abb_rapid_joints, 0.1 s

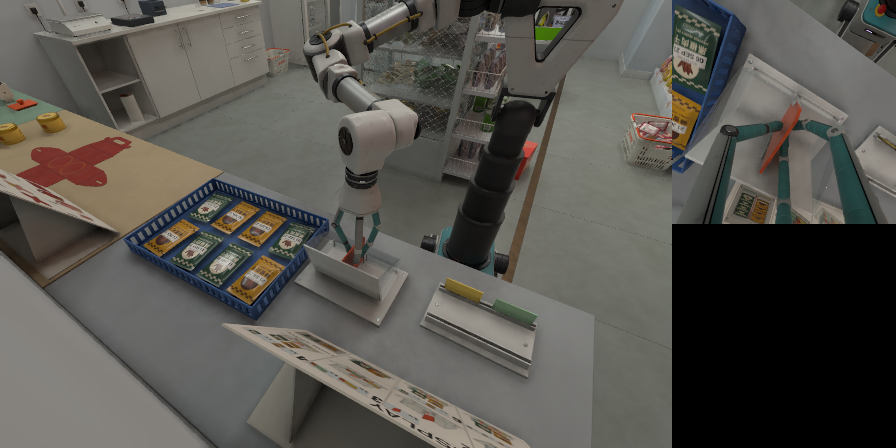R joints 59 53 -73 103 68 -86 -33, 569 -305 78, 3 -2 -100, 16 99 -2, 5, tips 0 -8 200, 8 5 200, -8 5 200. Torso joints 418. Base. Camera 1026 -154 617, -68 -29 -68, -37 93 -3
MoveAbsJ [59.4,53.1,-72.6,103.2,67.7,-86.0,-32.8], vmax, fine, tool0;
g_MoveTo 4.7;
Set_thumb [0.0,-7.8,200.1];
Set_index [7.5,4.8,200.2];
Set_middle [-8.3,4.6,200.3];
Set_torso [417.8];
Set_base [0.0,0.0,0.0];

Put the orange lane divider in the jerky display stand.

MoveAbsJ [58.9,53.0,-72.8,102.9,67.2,-85.5,-32.9], vmax, fine, tool0;
g_MoveTo 0.0;
Set_thumb [0.0,-0.3,197.5];
Set_index [3.9,-1.5,198.3];
Set_middle [-5.0,-1.6,198.3];
